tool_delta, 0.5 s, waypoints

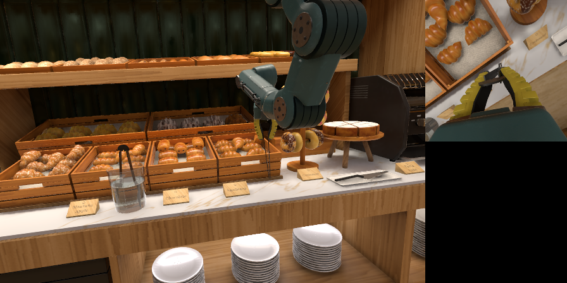R 192 166 886, 7 94 34, 98 0 -20, 17. Base. Camera 361, -1 19 98, 100 6 0

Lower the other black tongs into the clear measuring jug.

R474417437504499491489 B500500500
